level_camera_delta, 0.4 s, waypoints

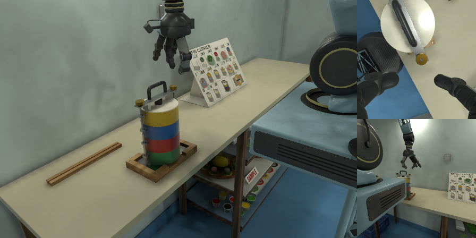R -16 267 915, 0 100 0, -41 0 91, 57, tips 0 -41 165, 30 125 157, 0 40 168, -30 125 157. Base. Camera 592, -2 45 89, 100 4 0

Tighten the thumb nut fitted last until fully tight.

R533452487500500499518t500490511i500500500m500508511r500500500 B500500500
